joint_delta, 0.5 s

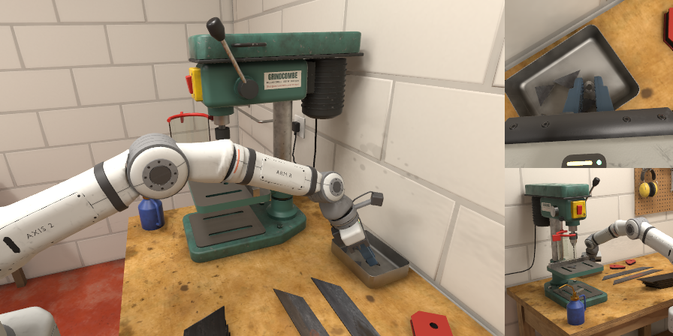R joints 87 64 50 -25 39 -135, 46 -837 40, -24 -49 -84, -90 45 0, 15. Torso joints 533. Camera -436 -381 533, 88 -29 -38, -32 -95 -3

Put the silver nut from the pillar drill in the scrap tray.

R501513494496492505485
